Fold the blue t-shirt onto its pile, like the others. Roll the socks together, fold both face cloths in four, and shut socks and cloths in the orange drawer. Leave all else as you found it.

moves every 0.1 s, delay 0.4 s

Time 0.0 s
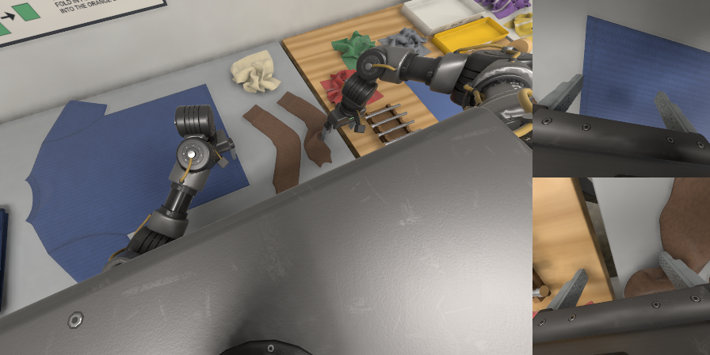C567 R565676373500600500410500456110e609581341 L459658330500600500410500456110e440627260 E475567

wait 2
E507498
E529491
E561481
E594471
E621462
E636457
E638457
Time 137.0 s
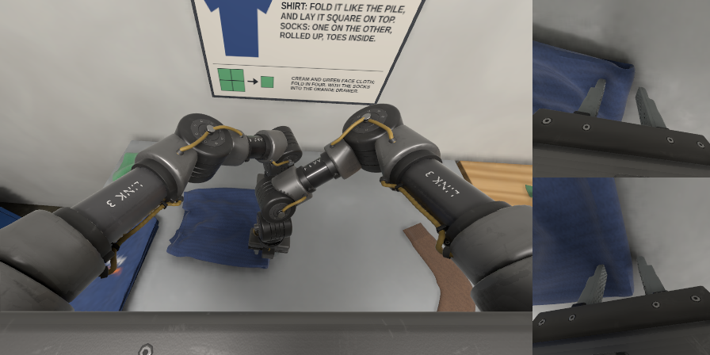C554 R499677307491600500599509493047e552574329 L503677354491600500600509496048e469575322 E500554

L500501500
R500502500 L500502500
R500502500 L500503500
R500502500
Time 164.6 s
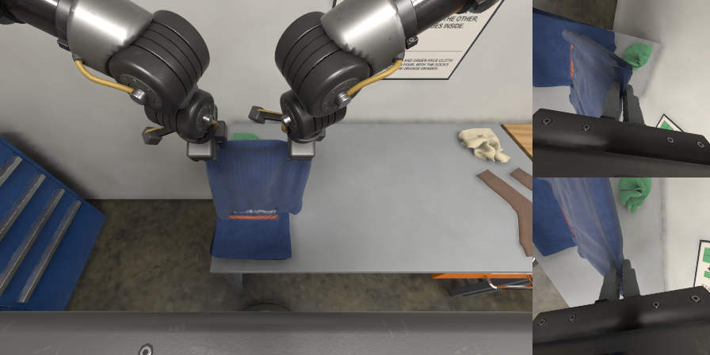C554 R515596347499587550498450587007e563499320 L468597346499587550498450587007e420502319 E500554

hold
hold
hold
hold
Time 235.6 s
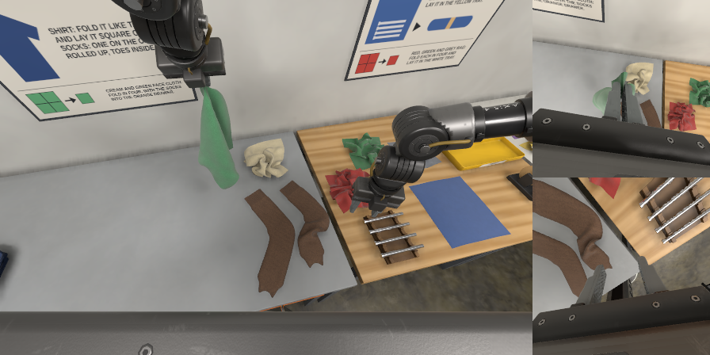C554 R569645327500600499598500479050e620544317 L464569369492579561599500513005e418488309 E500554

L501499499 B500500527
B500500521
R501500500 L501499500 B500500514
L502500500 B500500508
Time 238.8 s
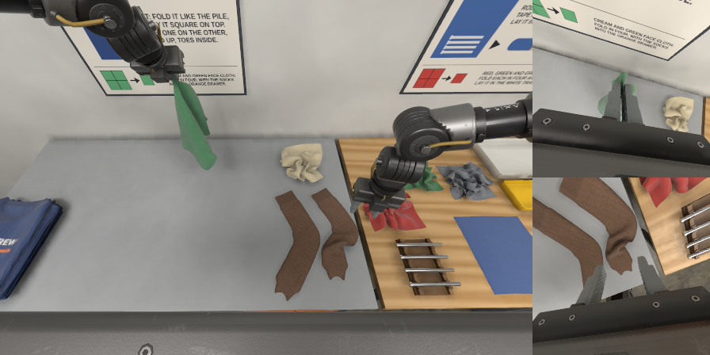C554 R569645327500600500598500479050e621544316 L432586402494575566600500509005e396511315 E500554

L495534498500501500500
L500531484499500500500
L502528471498500500500
L503527462497500500500
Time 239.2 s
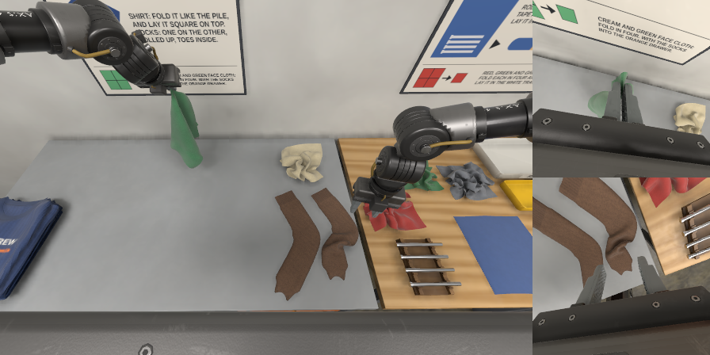C554 R569645327500600500598500479050e621544317 L424601410496573569600500506005e391524318 E500554

L502527458497500500500
L501528458496500500500e482519491
L501528461496500500500e485519492
L501528464496500499500e490514495
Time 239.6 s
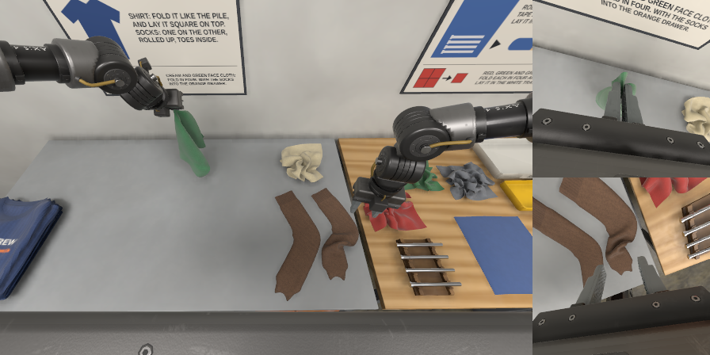C554 R569645327500600499598500479050e620544316 L424615402496574567600500506005e387532318 E500554

L502528466495500500500
L502529466495500500500
L502529466495500500500
L501529466495500500500
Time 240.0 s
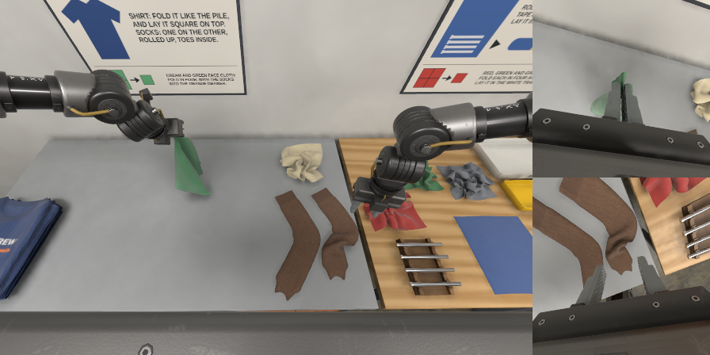C554 R569645327500600500598500479050e621544317 L425627384497577563600500505005e381539314 E500554

L501529466495501500500
L501529466495500499500e492525493
L501528466495500500500
L501528466496500500500
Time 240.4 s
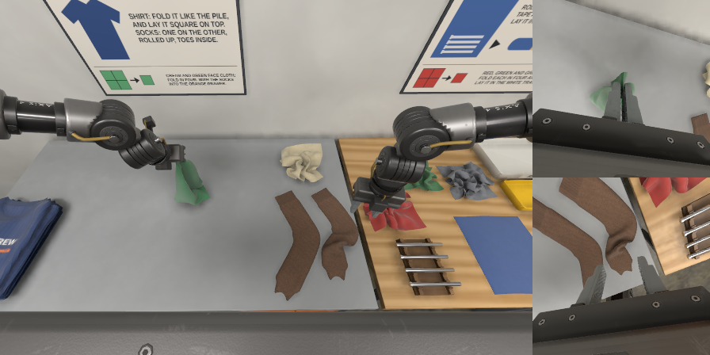C554 R569645327500600499598500479050e620544317 L426640369497582558600500505005e378545313 E500554

L501528465496500500500
L501528465495500500500
L501527465495500500500
L501527465495500499500e495525489
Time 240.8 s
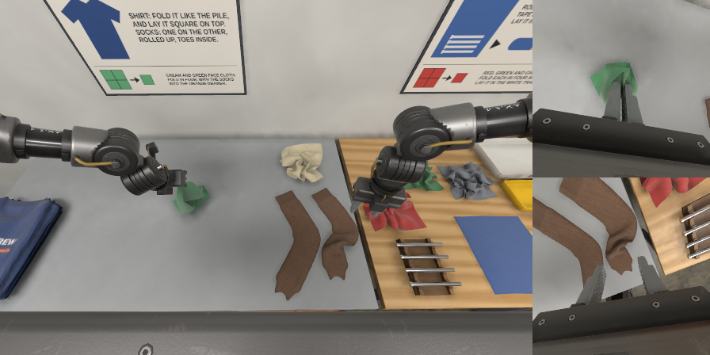C554 R569645327500600500598500479050e621544317 L427652355497586552600500505005e376554311 E500554

L502528465495500499500e494528487
L501528465495500500500e497525490
L501527464495500500500e499522491
L502526464495500500500e498520492
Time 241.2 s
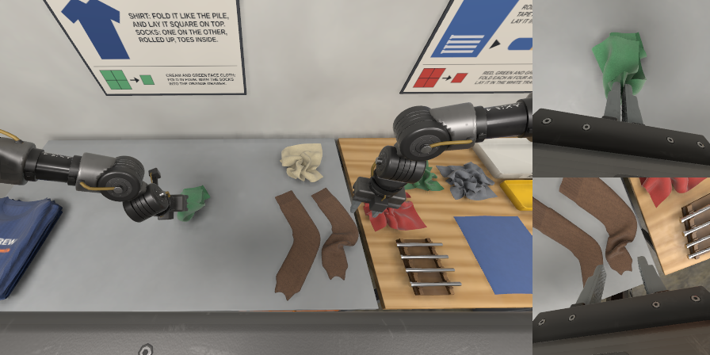C554 R569645327500600500598500479050e621544317 L427663341497589546600500505005e375563309 E500554

L502525464495500500500
L502524464496500499500e494525482
L501521467496500499500e493524480
L500517470497500500500
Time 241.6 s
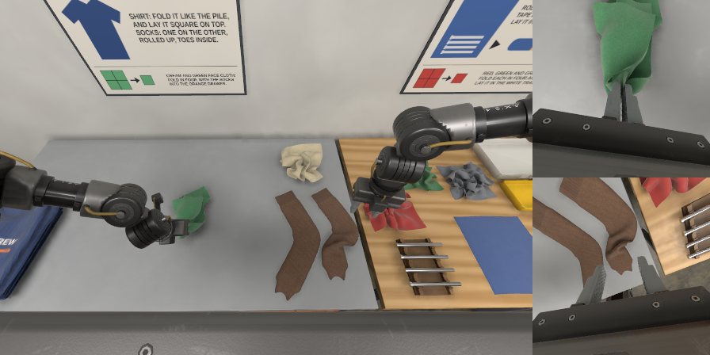C554 R569645327500600500598500479050e621544317 L428677324498592539600500505005e374575304 E500554

L500513476498501500500
L501509483498500500500
L501505491
L500502497
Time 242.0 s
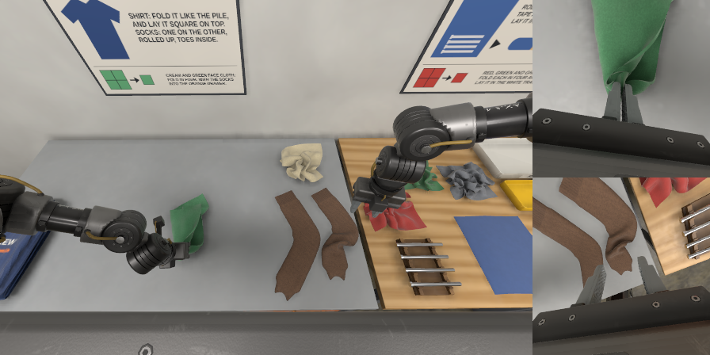C554 R569645327500600500598500479050e621544317 L429686309498594533600500505005e372585298 E500554

hold
hold
hold
hold
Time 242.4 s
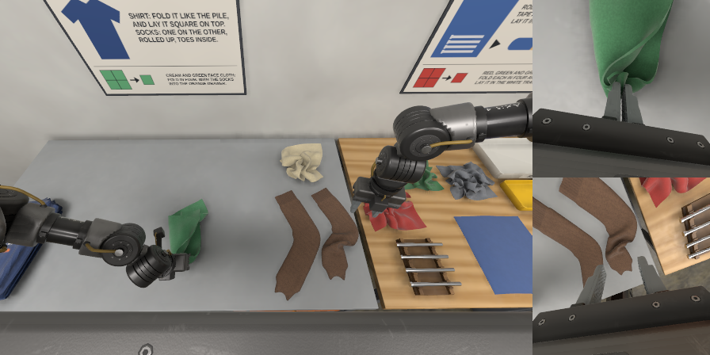C554 R569645327500600500598500479050e620544317 L429689303498595531600500505005e372589295 E500554

hold
B500500501
R499500501 L501500501 B500500503
R498500501 L501500501500501500500 B500500504
R497500501500499500500 L501500501 B500500506
R497500501 L502500501 B500500507
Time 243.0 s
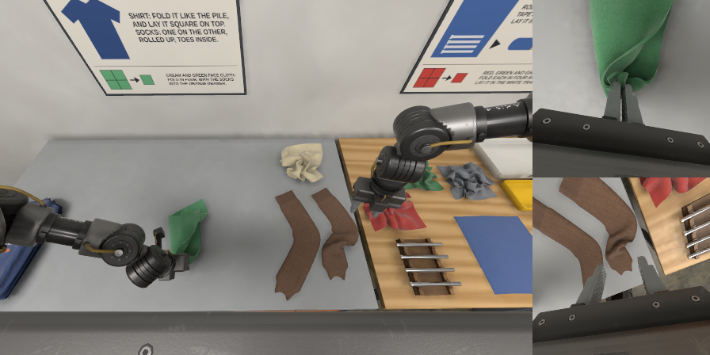C554 R569645327500600500598500479050e621544317 L429689303498595531600500505005e372589294 E500554

R497500502 L503500502500501500500 B500500508
R498500502500499500500 L504501503 B500500510
R498499501 L504501504500502500500 B500500512
R498499501 L505500504 B500500512
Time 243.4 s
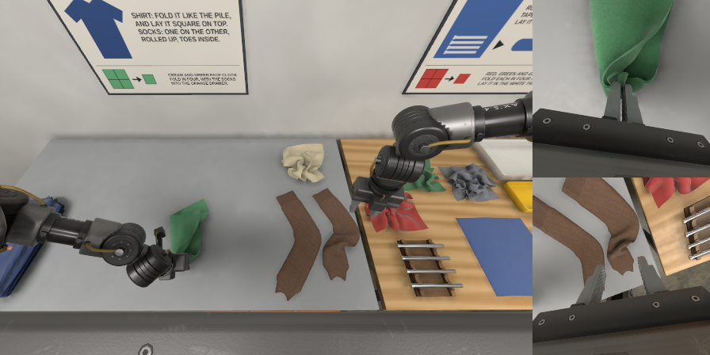C554 R569645327500600500598500479050e620544317 L429689303498595531600500504005e372589294 E500554

R498500501 L506500505500502500500 B500500513
R498500501 L507500506500502500500 B500500515
R498500501500499500500 L508500506499503500500 B500500516
R498500502 L508500506499503500500 B500500517
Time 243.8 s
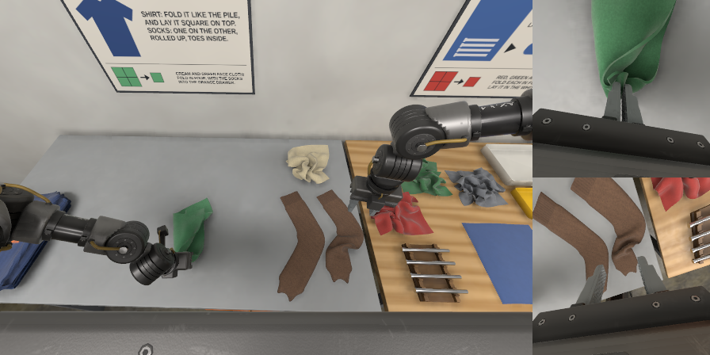C554 R568645328500600499598500480050e619544318 L431690304499595531600500502005e373589296 E500554

R498500501 L509500507500503500500 B500500518
R498500501 L510500507500503500500 B500500519
R498500501500499500500 L511500507500503500500 B500500520
R498500501 L511501507500503500500 B500500521
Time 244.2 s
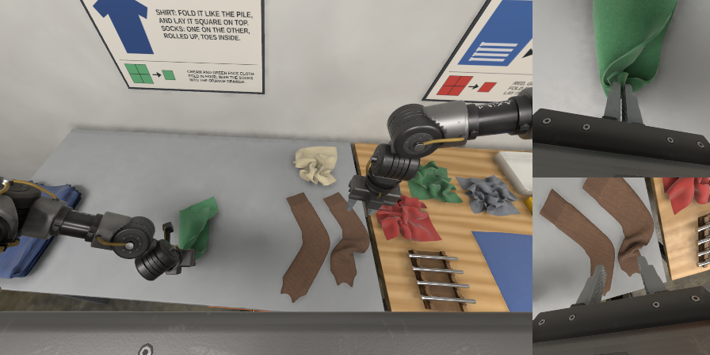C554 R567645329500600500598500481050e618544318 L434689307500595531600500498005e376589299 E500554

R498500501 L512501508500504500500 B500500522
R498500501 L513500508500504500500 B500500522
L514500508500504500500e514498511 B500500523
R499499500 L514500509500504500500 B500500524
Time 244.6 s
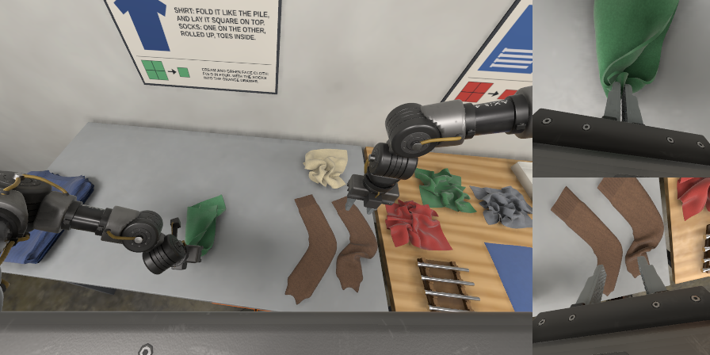C554 R566645329500600499598500481050e617544320 L438689310502595531600500494005e379590301 E500554

L514500509500504500500 B500500524
R499500500 L515500508500504500500 B500500523
R499500500500499500500 L516500508500505500500 B500500524
L516500507499505500500 B500500524
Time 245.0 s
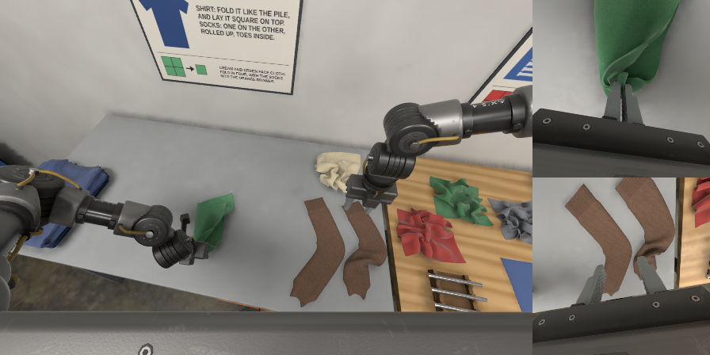C554 R565645330500600499598500482050e616544320 L444690313504595531599500488005e384590304 E500554

L516500507500504500500 B500500525
R500500501 L516500508500504500500 B500500525
L516500507500505500500 B500500525
L517500507500505500500 B500500523
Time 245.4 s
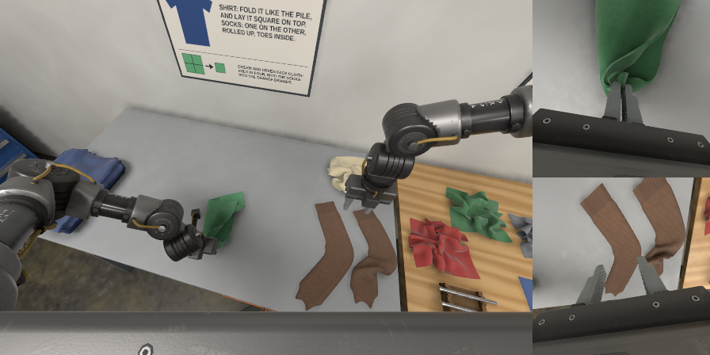C554 R565645330500600499598500482050e615544321 L450690317506595531598500482005e390590308 E500554

R500500499 L517500507500504500500 B500500523
L517500506500504500500 B500500523
L516500505500505500500 B500500523
L517500505500505500500 B500500522
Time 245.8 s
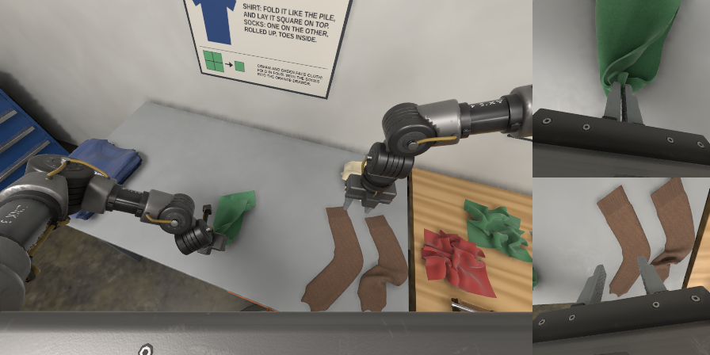C554 R565645330500600499599500483050e615544321 L457690321508595530597500474005e396591312 E500554

R501499499 L516500505500504500500 B500500522
R501499499500501500500 L516500504500504500500 B500500521
R501500499 L516500504500504500500 B500500520
R502500499 L515500504500504500500e516498506 B500500519
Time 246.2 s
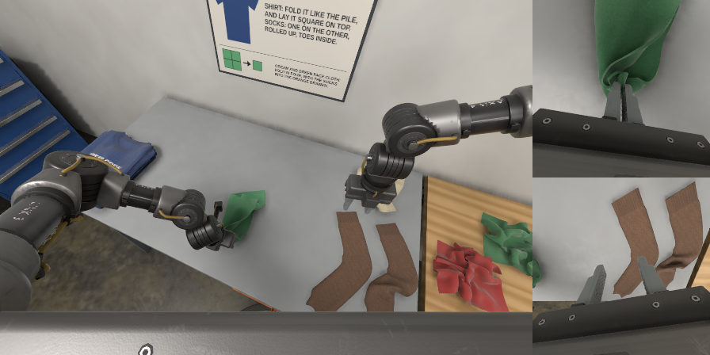C554 R565645330500600499599500483050e615544321 L465690324510595529594500467005e402591314 E500554

R502500499 L515500503500504500500 B500500518
R502500499 L514500503500503500500 B500500517
R502500499500501500500 L514500503500503500500 B500500516
R502500498 L513500502500503500500 B500500514
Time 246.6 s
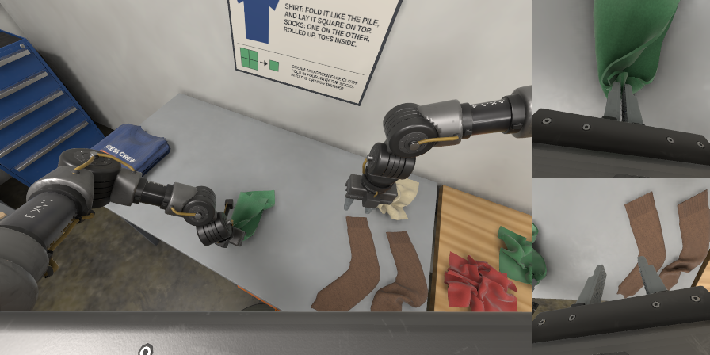C554 R565645329500600499598500482050e616544320 L472690326512595529592500461005e408591317 E500554

L512500502500503500500 B500500513
R502500498 L511500502500503500500 B500500512
R502500499 L510500502500503500500 B500500511
R502500499500501500500 L509500501500502500500 B500500509
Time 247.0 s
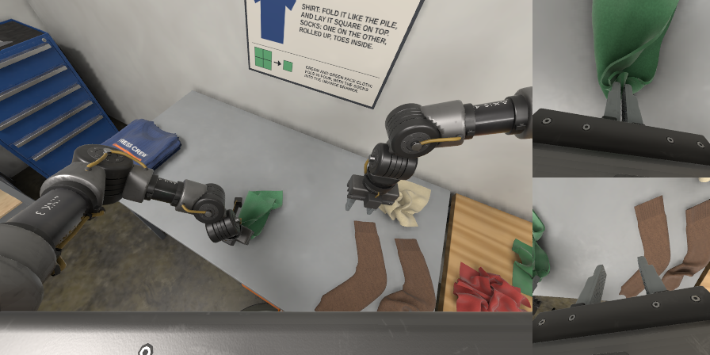C554 R566645329500600499598500482050e618544319 L479690327514595528589500455005e415591319 E500554

R502500499 L507500501500502500500 B500500508
R503500498 L507500500500502500500 B500500507
R503500498 L506500500500502500500 B500500505
R502500498500501500500 L505500501 B500500503
